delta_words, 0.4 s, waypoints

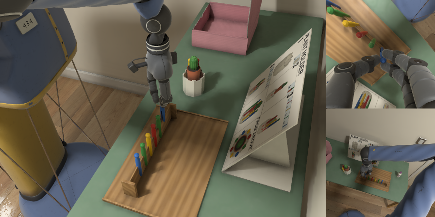R -39 653 709, 0 100 0, -30 0 96, 0, tips 0 -12 177, 15 12 178, -15 10 179. Camera 806, -4 70 71, 100 5 0

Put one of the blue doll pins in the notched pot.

R right 5 up 53 away 14 tipaway 0 open 1t500502499i500499499m500498499
